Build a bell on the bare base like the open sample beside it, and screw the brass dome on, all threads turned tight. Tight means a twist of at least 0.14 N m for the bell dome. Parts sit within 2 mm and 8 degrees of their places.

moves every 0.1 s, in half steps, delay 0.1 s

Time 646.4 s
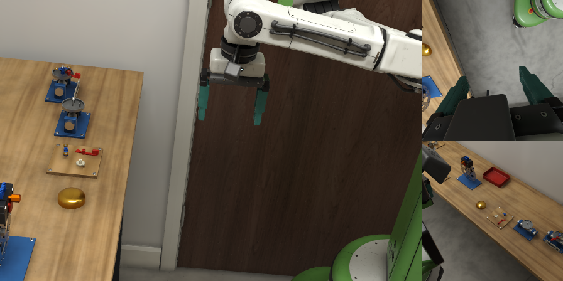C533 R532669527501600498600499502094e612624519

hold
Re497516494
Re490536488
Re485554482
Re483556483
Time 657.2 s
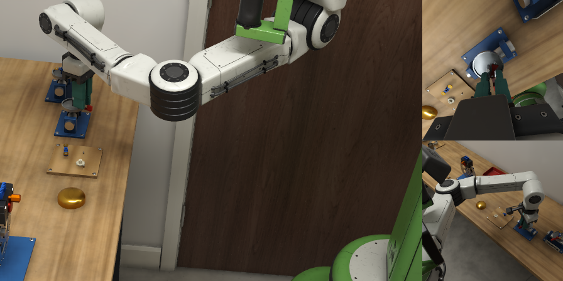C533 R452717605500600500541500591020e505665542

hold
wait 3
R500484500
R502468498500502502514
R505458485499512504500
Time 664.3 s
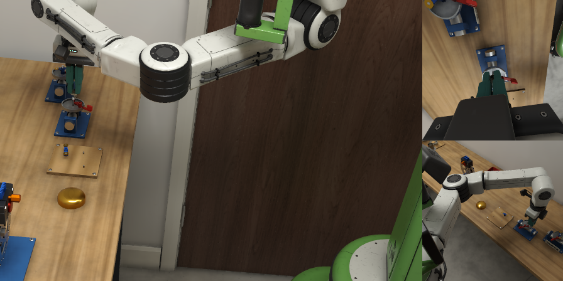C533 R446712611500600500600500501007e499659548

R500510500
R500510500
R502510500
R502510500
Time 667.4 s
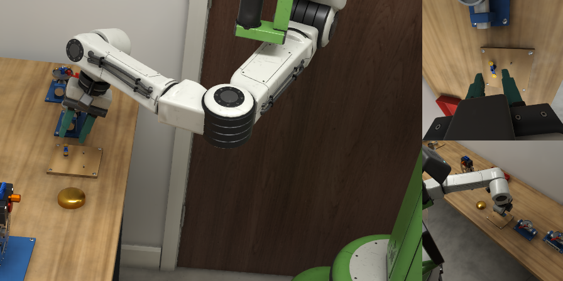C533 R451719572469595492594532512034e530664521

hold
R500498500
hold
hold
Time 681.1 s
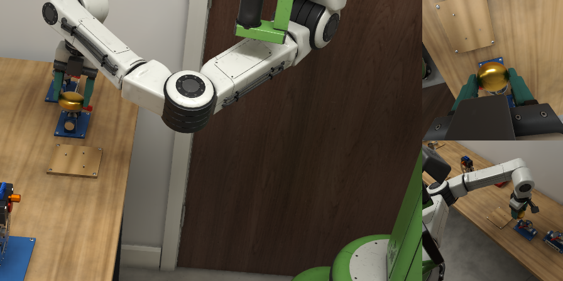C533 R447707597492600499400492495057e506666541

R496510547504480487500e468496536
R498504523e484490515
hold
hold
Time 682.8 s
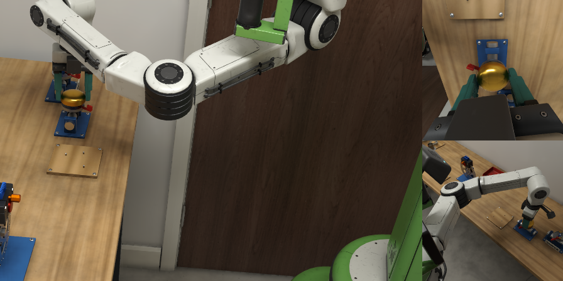C533 R446714606500600500402500482057e502668546

hold
R500500502
hold
R500500502500506500500
R500500502500534500500
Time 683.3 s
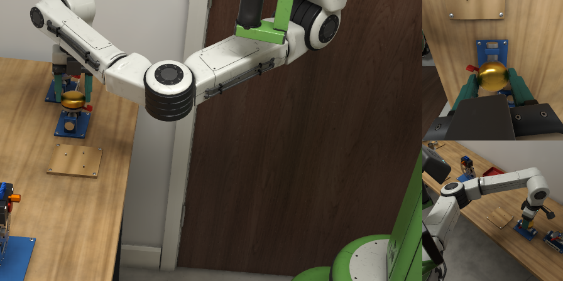C533 R446714606500600500401500484057e502668546

R500500502500566500500e499486496
R500500502500590500500
R500500502500604500500
R500500502500610500500e497480496
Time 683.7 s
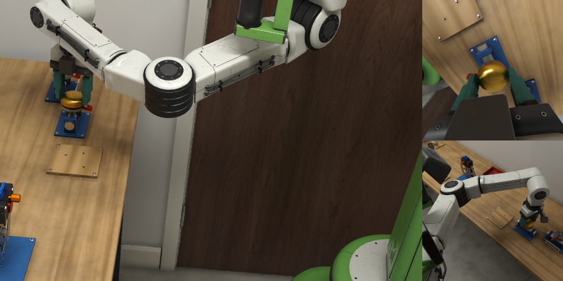C533 R446714606500600500410500544057e502665546

R500500502500612500500
R500500500500610500500
R500500500500610500500e499484496
R500500502500610500500
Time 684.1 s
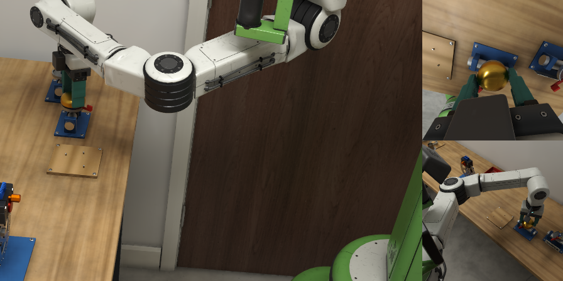C533 R446714606500600500471500596057e502661545

R500500502500610500500
R500500502500610500500e500490498
R500500500500610500500
R500500500500610500500e500488498
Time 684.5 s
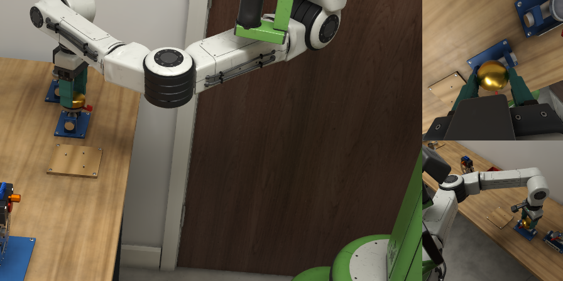C533 R446714606500600500550500586057e502659545

R500498500500610500500
R500498502500610500500
R500498502500610500500e498488500
R500498502500610500500
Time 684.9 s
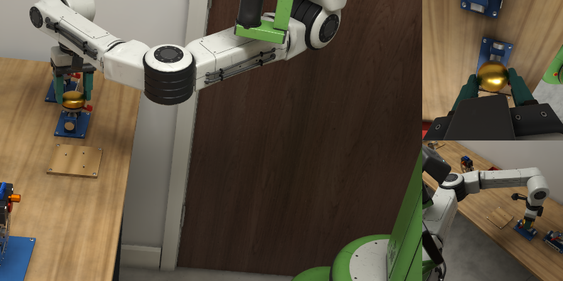C533 R446715606500600500597500522057e501657544

R500498500500610500500
R500498500500610500500
R500498500500610500500
R500498502500610500500
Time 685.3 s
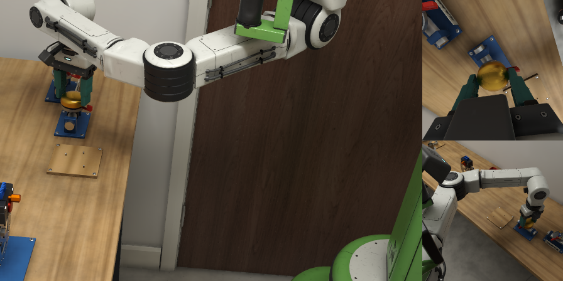C533 R446715606500600500583500444057e501656544

R500498502500610500500
R500498502500610500500
R500498500500608500500
R500498500500600500500
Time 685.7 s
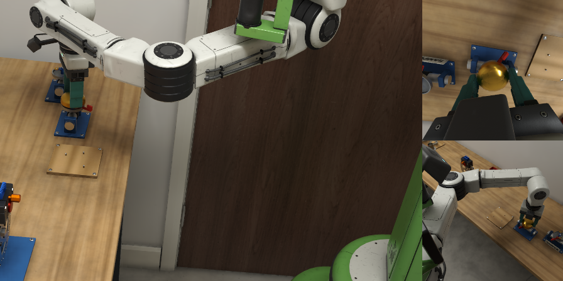C533 R446715606500600500516500401057e501656544

R500498500500584500500
R500498502500550500500
hold
hold
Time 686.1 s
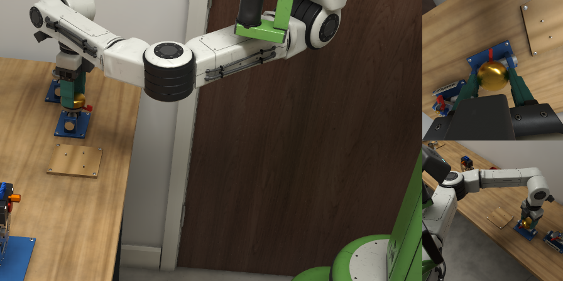C533 R446715606500600500476500403057e501656544

hold
R500498500500500500510
R500498500500498500509
hold
R500498502500494500500
R502500500500466500500
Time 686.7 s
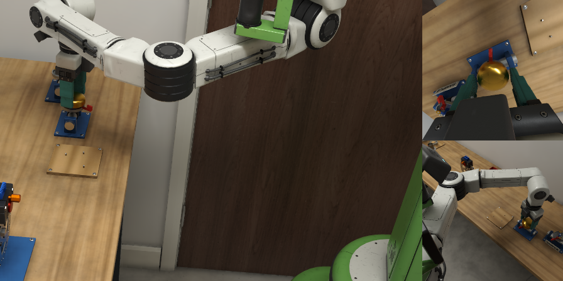C533 R446714606500600500477500403066e501656544

R502500500500434500500e500502500
R500500500500410500500
R500500500500398500500e500504500
R500500500500394500500
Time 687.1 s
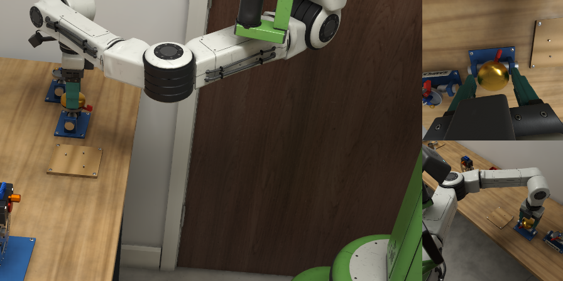C533 R446714606500600500519500402066e501657544

R500498500500392500500
R500498502500392500500e500508502
R502500500500392500500
R500500500500392500500
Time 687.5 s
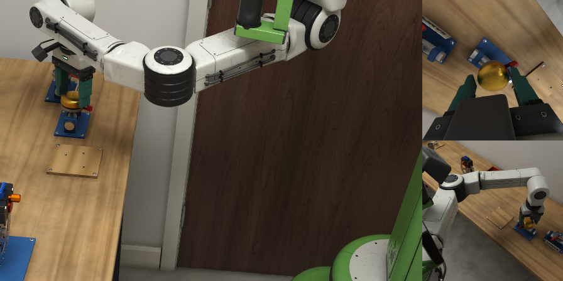C533 R446714606500600500589500454066e502659545

R500500500500392500500e500510502
R500498500500392500500
R502498500500392500500
R500500500500392500500e500510502
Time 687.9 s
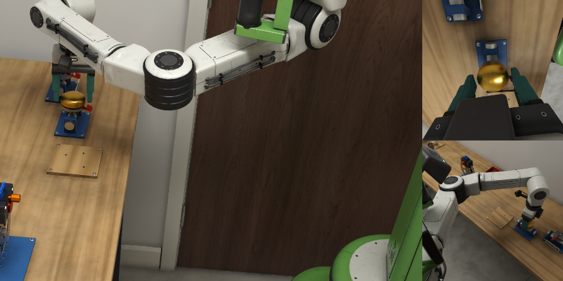C533 R446714606500600500597500523066e502661545

R500500500500392500500
R500498500500392500500
R500500502500392500500
R500500502500392500500e501514504
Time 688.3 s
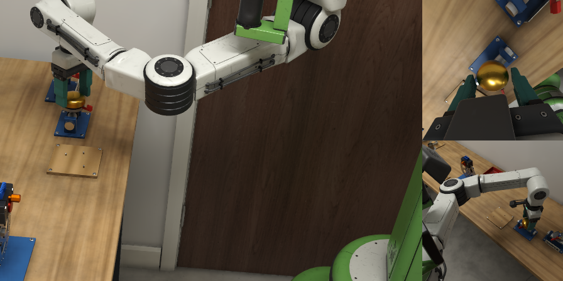C533 R446714606500600500551500586066e502664545

R502500500500392500500
R502498500500392500500
R500500500500392500500e499512506
R500498500500392500500e498488498
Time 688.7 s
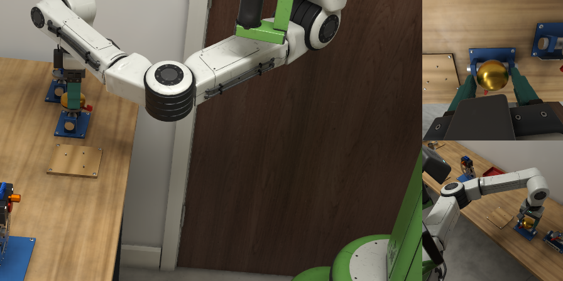C533 R447715606500600500473500596066e502669547

R500500500500392500500e499488496
R500500500500392500500
R500500500500394500500e502512502
R500498500500404502500e501492496
